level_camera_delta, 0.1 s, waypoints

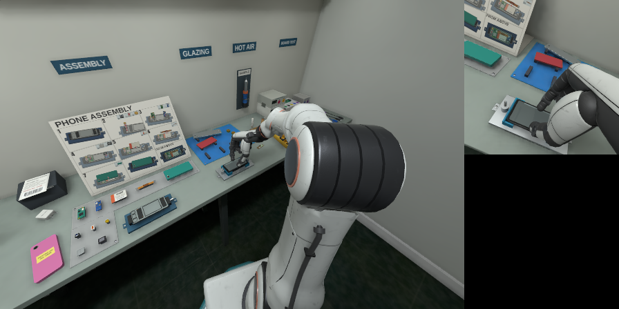R 19 534 580, -23 96 -17, -56 1 83, 13, tips 21 42 177, 22 90 178, 9 62 92, -14 60 83, -31 59 75. Camera 581, 0 65 76, 100 0 0

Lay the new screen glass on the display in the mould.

R500506500500498500487t501506499i500494499m500500501r500500500l501499501
